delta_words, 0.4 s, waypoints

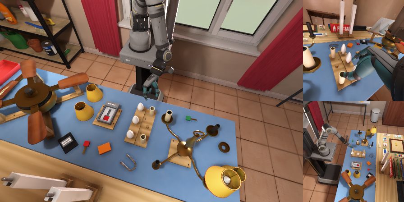R 37 591 418, 22 84 -50, -91 -1 -41, 30, tips 13 10 104, 13 69 105, 6 37 62. Base. Camera 1511, 5 83 55, 100 -6 0

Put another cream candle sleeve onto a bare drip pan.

R right 8 down 91 near 21 tipnear 3 ccw 1 tipright 2 close 1i500500500m500500500 B500500500
